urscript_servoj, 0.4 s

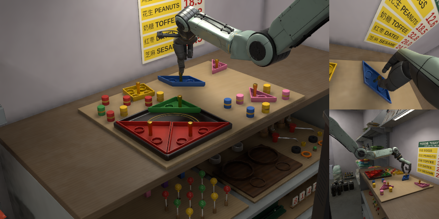R joints -39 36 63 -25 -67 41, 688 412 86, 5 1 -100, 100 3 5, 13, tips 19 33 149, 20 79 150, 8 52 89, -13 48 80. Torso joints 745. Base. Camera -898 451 726, 89 2 -46, 0 -100 -4
servoj([-0.6845, 0.6309, 1.0941, -0.4314, -1.1759, 0.7121])
rq_move(226)
set_thumb([0.019, 0.033, 0.149])
set_index([0.020, 0.079, 0.150])
set_middle([0.008, 0.052, 0.089])
set_ring([-0.013, 0.048, 0.080])
set_torso([0.745])
set_base([0.000, 0.000, 0.0000])

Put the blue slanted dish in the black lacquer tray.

servoj([-0.6857, 0.6306, 1.0361, -0.4426, -1.1241, 0.7400])
rq_move(255)
set_thumb([0.019, 0.043, 0.149])
set_index([0.021, 0.068, 0.151])
set_ring([-0.013, 0.048, 0.079])
set_base([0.000, 0.000, -0.0002])
